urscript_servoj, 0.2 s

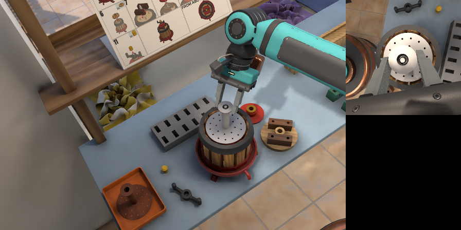R joints -25 2 87 27 95 81, 568 342 276, -26 37 -89, 83 56 0, 41. Camera 77 583 989, 59 -11 -80, -35 -93 -13
servoj([-0.4309, 0.0419, 1.5270, 0.4627, 1.6499, 1.4213])
rq_move(159)

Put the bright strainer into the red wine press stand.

servoj([-0.4301, 0.0391, 1.6291, 0.4586, 1.5618, 1.3774])
rq_move(182)
